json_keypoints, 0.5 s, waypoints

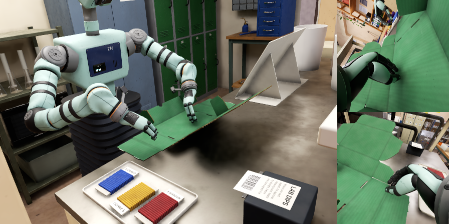R 593 -201 58, -1 54 -84, 100 -2 -2, 8, tips 12 29 105, 18 49 105, 4 49 105. L 583 30 17, 31 -1 -95, -53 83 -18, 7, tips 13 -30 104, 18 -50 106, 3 -49 105. Base. Camera 1175 -693 456, -65 65 -39, 73 68 -9
{"right": {"points": [594.1, -265.4, 159.7, 579.2, -200.6, 58.8, 606.8, -201.1, 58.2], "thumb": [12.5, 29.0, 104.9], "index": [17.6, 48.8, 104.8], "middle": [3.5, 49.4, 105.1]}, "left": {"points": [545.5, 31.0, 131.1, 575.9, 41.3, 14.7, 590.0, 18.9, 19.5], "thumb": [12.6, -29.7, 104.0], "index": [18.0, -49.5, 105.6], "middle": [3.4, -48.9, 105.2]}, "base": [0.0, 0.0, 0.000]}

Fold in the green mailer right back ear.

{"right": {"points": [675.2, -271.9, 139.7, 660.1, -207.2, 38.8, 688.2, -207.7, 38.2], "thumb": [13.2, 29.2, 104.2], "index": [17.4, 48.7, 104.9], "middle": [3.6, 49.8, 105.7]}, "left": {"points": [546.6, 31.9, 124.2, 573.3, 46.8, 6.6, 593.5, 15.0, 13.4], "thumb": [19.6, -18.7, 106.9], "index": [17.4, -49.6, 105.9], "middle": [3.4, -49.1, 105.3]}, "base": [-0.3, 0.1, -0.001]}
